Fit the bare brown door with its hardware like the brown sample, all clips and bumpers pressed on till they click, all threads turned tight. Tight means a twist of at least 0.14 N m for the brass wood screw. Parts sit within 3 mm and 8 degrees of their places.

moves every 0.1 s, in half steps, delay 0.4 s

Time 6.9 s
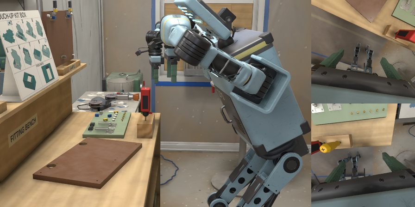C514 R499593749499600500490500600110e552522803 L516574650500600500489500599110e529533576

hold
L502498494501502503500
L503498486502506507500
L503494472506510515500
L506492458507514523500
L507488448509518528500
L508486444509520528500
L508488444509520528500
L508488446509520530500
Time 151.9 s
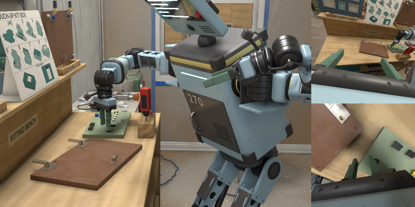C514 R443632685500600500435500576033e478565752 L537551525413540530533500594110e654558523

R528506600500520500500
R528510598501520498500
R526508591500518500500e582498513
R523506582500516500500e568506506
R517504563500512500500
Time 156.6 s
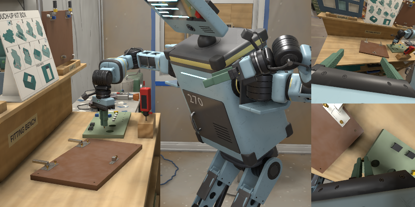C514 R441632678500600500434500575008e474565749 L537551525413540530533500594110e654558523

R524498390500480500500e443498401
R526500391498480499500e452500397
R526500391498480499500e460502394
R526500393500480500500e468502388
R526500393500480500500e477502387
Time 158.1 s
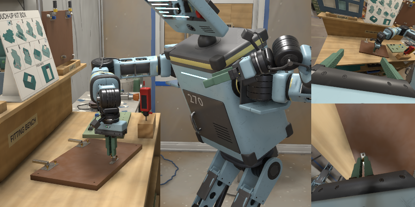C514 R458636599500600500406500534008e443568674 L537551525413540530533500594110e654558523

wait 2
R498504499
R498508499
R498510499
R500510500
R500512500
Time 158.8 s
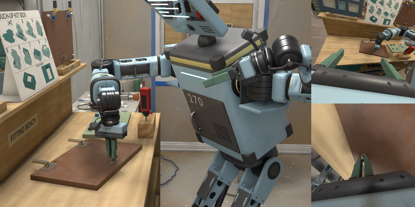C514 R458638599500600500406500534008e444569674 L537551525413540530533500594110e654558523

R500512500
R500512500
R500508500
R500500500
hold
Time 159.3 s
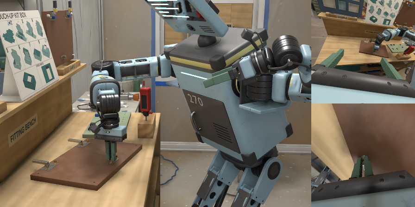C514 R457641599500600500406500534008e444570673 L537551525413540530533500594110e654558523

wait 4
R500500500500500500510
R500500500500500500508
hold
hold
hold
R500494500
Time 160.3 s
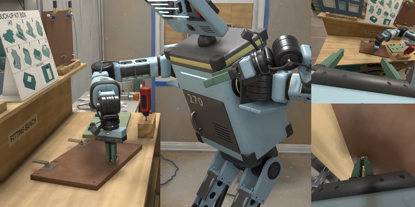C514 R457642599500600500406500534012e444571673 L537551525413540530533500594110e654558523

R500486500500500500504
R500476500
R500468500
R497464509499502502500
R490466524497508501504
R479476550497518501500
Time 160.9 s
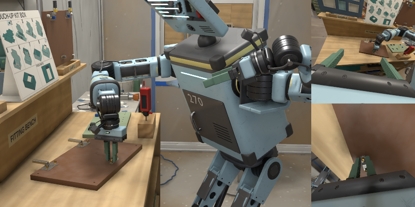C514 R457640599500600500406500534020e444571673 L537551525413540530533500594110e654558523

R468490578497530503503
R462498595496536505500e503490604
R462502601496536505503e512490609
R460500600496536505500
R460500600497536503500
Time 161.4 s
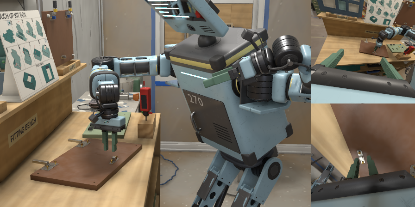C514 R455632605499600499408500540024e443567681 L537551524413540530533500594110e654558523

R460502600497536503500
R462500601496538505505
R462500601496538505500
R460500600496536505503
R461500599498536506500
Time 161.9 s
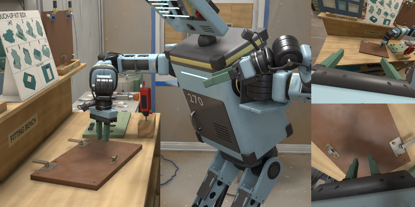C514 R444632632494600496428498569030e447565711 L537551525413540530533500594110e654558523

R464500600498536506500
R470500602496536505500
R478502602496538505500
R488502604499538504500
R499502605503536505503
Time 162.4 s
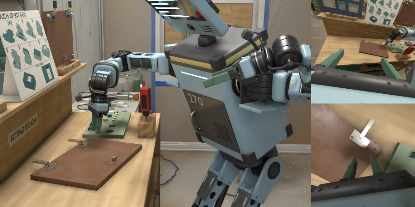C514 R434632660487599495456499590038e461566736 L537551525413540530533500594110e654558523

R507504606504536508500e578496549
R516506604502536507500e581500548
R521506606502536507500e587500544
R523504607502538507500e587500536
R521506606503538505500
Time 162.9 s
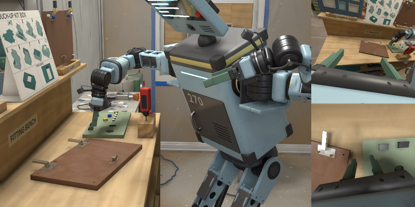C514 R429632689482598499490499599041e480564754 L537551525413540530533500594110e654558523

R521508606503536505500
R521504608504536506500
R523504607503536505500e570498511
R523506607502536507500e569502508
R523506609502538507500e563500506
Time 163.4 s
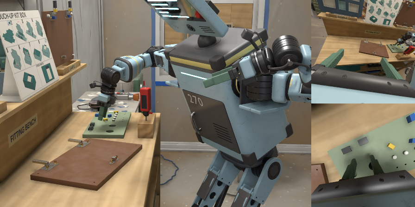C514 R435634718477597508525498597041e503564764 L537551525413540530533500594110e654559523

R521504606503536505500e552500503
R521506602503534505500e544502500
R518504584503530505500e534502499
R513502561503522503500e523502499
R509502541503514503500e511500499
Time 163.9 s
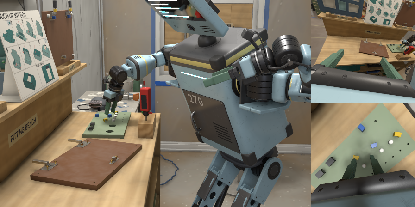C514 R441635748476595518557499582041e523563768 L537551525413540530533500594110e654558523

R504500525501508503500e506498500
R502502513500504500500e500500500
R501502504500502500500
hold
hold
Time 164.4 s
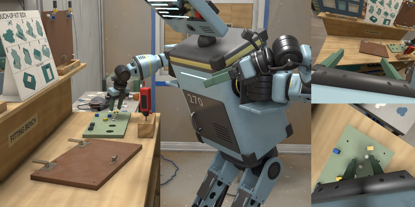C514 R446636768477594526575500566041e531563768 L537551525413540530533500594110e654558523

hold
R501504503500500500483
R505510504
R503512503
R501512503
R500514500
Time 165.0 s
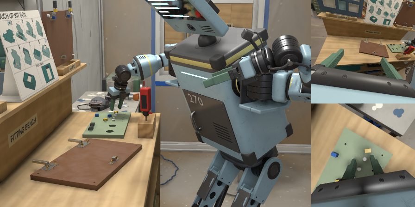C514 R446636770478594526576500564041e532563768 L537551525413540530533500594110e654558523

R500514500
R500514500
R500514500
R500512500
R500508500
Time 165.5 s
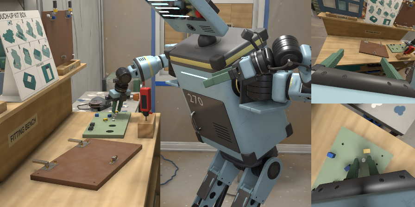C514 R447640771478594526577500564024e531564768 L537551525413540530533500594110e654558523

hold
hold
R500500500500500500476
hold
hold
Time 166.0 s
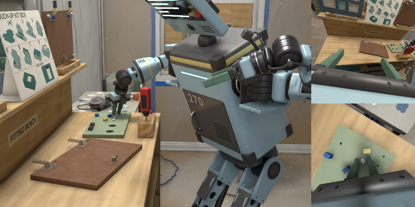C514 R447643771478594526576500564024e530564768 L537551525413540530533500594110e654558523

hold
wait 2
R500484500
R499466496e509498499
R492452472500494500500e504496499
R484448446500488500500e494494500
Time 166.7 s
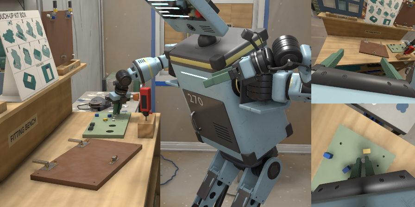C514 R447643771478594526576500564012e530564768 L537551525413540530533500594110e654558523

R479466419500484500500e470494501
R474490401501482498500e453502501
R470500395500480500500e441504499
R470502395500480500500e437506498
R472500396500480500500e430504494
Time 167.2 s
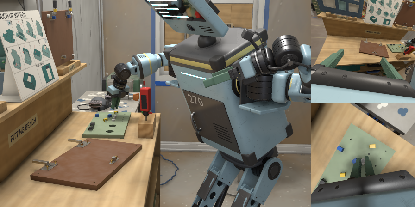C514 R445633763476594525573500569012e531563768 L537551525413540530533500594110e654558523

R472502394500478500500e425502490
R472500394498478499500e421502484
R472500396498480499500e417506478
R472502394500480500500
R472500394500480500500
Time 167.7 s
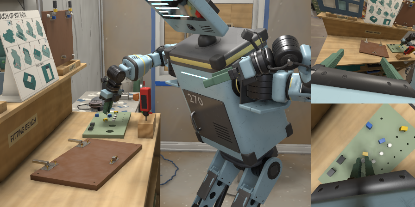C514 R437632734472594521558499581012e515564767 L537551525413540530533500594110e654558523

R472500396500480500500
R472500396500478500500
R472500394498478499500
R472500394498480499500
R472500396500480500500
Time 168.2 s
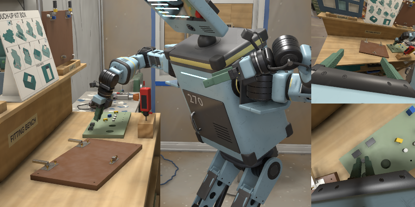C514 R429632705469594515541500591012e491565760 L537551525413540530533500594110e654558523

R472500396499478502500e428500425
R472500394499478502500e433496423
R472498394498480499500e439498418
R472500394498480499500e446500416
R472500394500480500500
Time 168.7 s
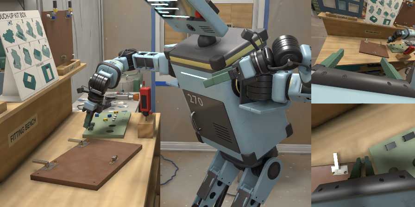C514 R421632675467594508522499597012e468566744 L537551525413540530533500594110e654558523

R474502394500480500500
R472500394500478500500
R472500396499478502500
R472498394497480501500e476500408
R474500394498480499500e482498408
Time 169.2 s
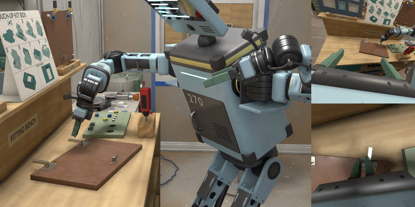C514 R413632646466594502503499600012e451565721 L537551525413540530533500594110e654558523

R472498394500478500500
R472500394499478502500
R474500394499480502500
R474500394498480499500
R474500396498480499500
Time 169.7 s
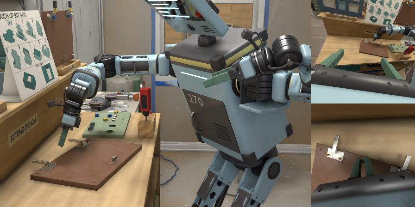C514 R405632617467594495483500599012e444566695 L537551525413540530533500594110e654558523

R476504403499480502500
R478508415499482502500
R484518442499488502500
R489524471
R494522492
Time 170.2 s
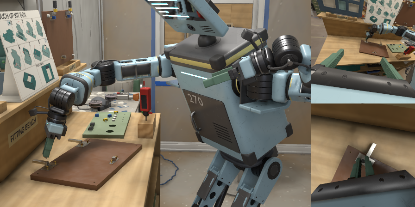C514 R398632588469594488464500593012e445569667 L537551525413540530533500594110e654558523

R498514499
R500508500
R500504500
hold
hold
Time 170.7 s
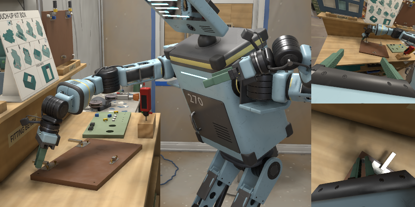C514 R395637577469594485458500591012e451574651 L537551525413540530533500594110e654558523

hold
R498506499
R498512499
R501516498
R500516500
R500516500e501502496
R500514500
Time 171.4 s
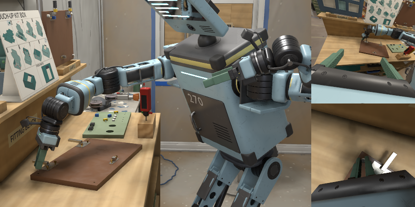C514 R394638577468594485458500591012e451574650 L537551525413540530533500594110e654558523

hold
hold
hold
R500510500
R500514500
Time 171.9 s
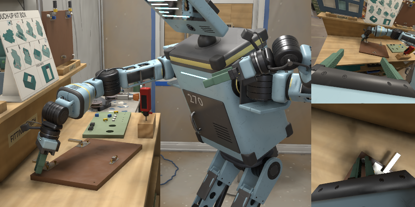C514 R394642577468594485458500591012e452576649 L537551525413540530533500594110e654558523

R500518500
R500522500
hold
hold
R500512500
R500504500
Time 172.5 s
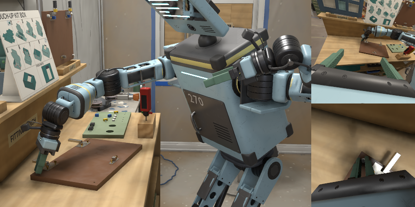C514 R394642577468593485458500591012e452576649 L537551525413540530533500594110e654558523

R500500500
R501500498501498498510
R501498498500500500508
hold
R499498502500500500500
R499498502
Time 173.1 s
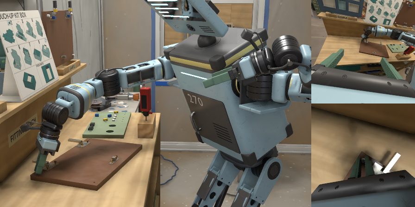C514 R394642577469594486457500590013e451576649 L536551525413540530533500594110e654558523

R500482500
R501466503500500500503
R504462518
R511470537501502498500
R518482567501506496500e470476583
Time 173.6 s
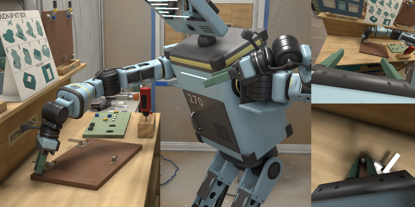C514 R394641577469594486457500590020e452576649 L537551525413540530533500594110e654558523

R524494592502508494504
R528498606503508492500
R530500607503508492500
R530500607502510494500
R530500607502510494505e501488604
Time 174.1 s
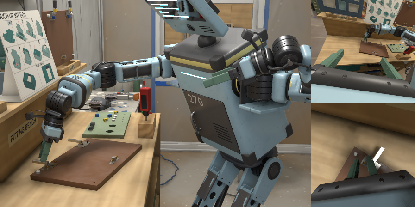C514 R397634588469594487460500592028e446570661 L537551525413540530533500594110e654558523

R530500607503508492500e509486600
R528500606503508492500
R528500606502508494500
R530502607502508494504
R530500607503508492500
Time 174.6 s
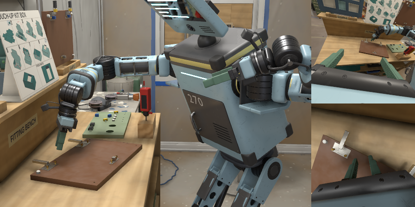C514 R406633617474596490468501595032e443568691 L537551525413540530533500594110e654558523

R528500604503508492500
R528500604502510494500
R528500604504510495504
R530500605503508492500
R530502605503508492500
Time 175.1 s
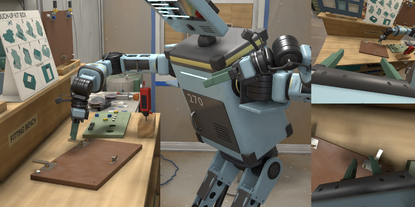C514 R414633646479598494475501597036e450566718 L537551525413540530533500594110e654558523

R528504604502508494500
R528504604502508494500
R528504604500508494500
R528504604500508494500
R529504603500508494500e576496549
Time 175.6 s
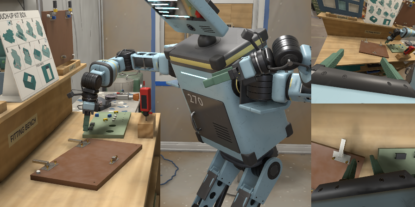C514 R422633675484599497483500599040e465566741 L537551525413540530533500594110e654558523

R529504603502510494500e578500543
R528504604502510494500e576500536
R528504604500508494500e575498529
R528506604500508494500e570498524
R528506604502508494500e566500518
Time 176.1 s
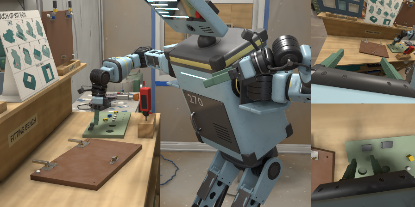C514 R430635704489599498491501600040e486564758 L537551525413540530533500594110e654559523

R529504603502508494500
R529504603500508494500
R526502599500508494500
R526504593502508494500e536500506
R519504574501506496500
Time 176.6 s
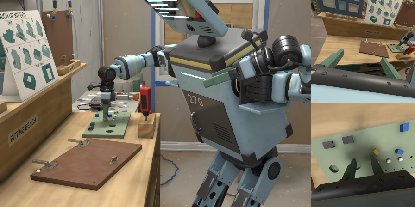C514 R438636732494600499499501600040e507564765 L537552525413540530533500594110e654559523

R513504551501504498500
R509504530
R506500519501502498500
hold
R499500502
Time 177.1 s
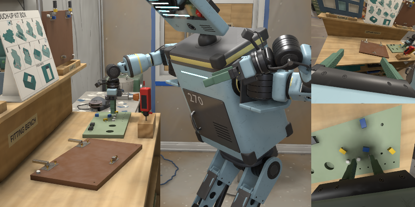C514 R445637756499600499506501600040e519563768 L537551525413540530533500594110e654558523

hold
R500500500
hold
hold
hold
R501512503500500500488
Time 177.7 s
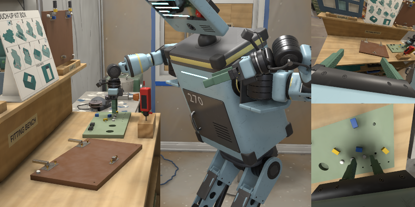C514 R446637760500600500507500600040e520562768 L537551525413540530533500594110e654558523

R503522505500500500484
R503526503
R502526501
R500520500
R499510502
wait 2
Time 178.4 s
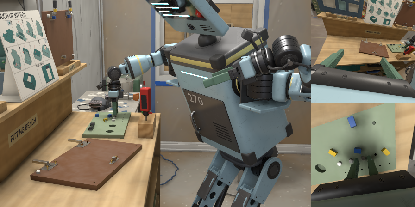C514 R447641760500600500507500600024e520563768 L537551525413540530533500594110e654558523

R501500498500500500476
hold
hold
hold
hold
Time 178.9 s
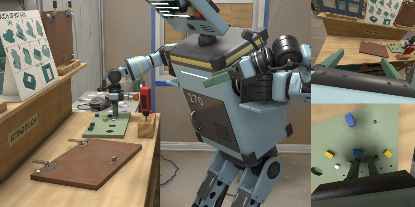C514 R447644761500600500507500600024e519563767 L537551525413540530533500594110e654558523

hold
R500482500e506504500
R497464495e513502500
R494452468500504500500
R487452439500506500500
R481470411500506500500
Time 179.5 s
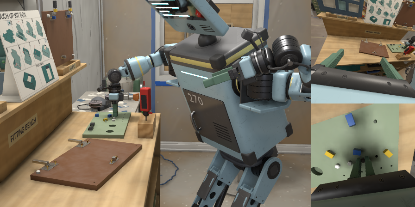C514 R447643760500600500507500600013e519563767 L537551525413540530533500594110e654558523

R478492396500508500500
R477500391500510500500e442508491
R477500391500510500500e433512486
R477500391500508500500
R478500389500508500500
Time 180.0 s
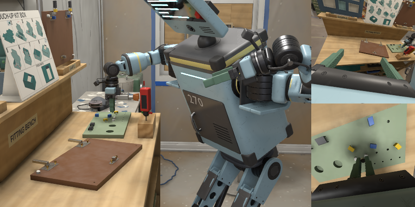C514 R444633745500600500511500599013e517562767 L537551525413540530533500594110e654559523

R477500391498510499500
R477502391498510499500
R477500391500510500500
R477500391500508500500
R477500391500508500500
